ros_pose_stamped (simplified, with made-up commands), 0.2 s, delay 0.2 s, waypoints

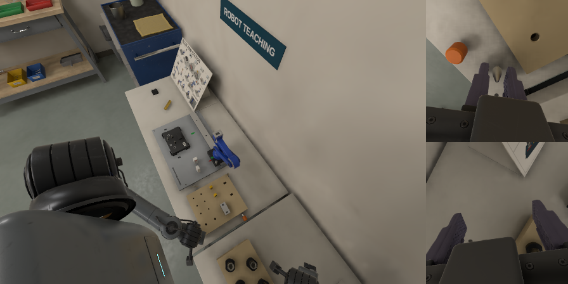R 395 -228 974, 33 -38 -86, -77 -64 0, 94. L 121 97 776, 0 0 -100, 72 -70 0, 24. Base. Head 61 61. Camera 191 57 1692, 23 42 -88, 88 -48 0
right_pose: {position: {x: 0.3954, y: -0.2280, z: 0.9740}, orientation: {x: 0.874, y: -0.409, z: 0.237, w: 0.108}}
right_gripper: {position: 0.0940}
left_pose: {position: {x: 0.1211, y: 0.0968, z: 0.7764}, orientation: {x: 0.921, y: 0.390, z: 0.000, w: 0.001}}
left_gripper: {position: 0.0236}
base: {forward: 0.0000, left: 0.0000, turn_left: 0.000}
head: {pan: 1.069, tilt: 1.070}

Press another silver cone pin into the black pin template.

right_pose: {position: {x: 0.3953, y: -0.2275, z: 0.9735}, orientation: {x: 0.874, y: -0.409, z: 0.237, w: 0.108}}
left_pose: {position: {x: 0.1213, y: 0.0963, z: 0.7750}, orientation: {x: 0.922, y: 0.387, z: 0.000, w: -0.002}}
base: {forward: 0.0000, left: 0.0001, turn_left: 0.000}
head: {pan: 1.067, tilt: 1.070}
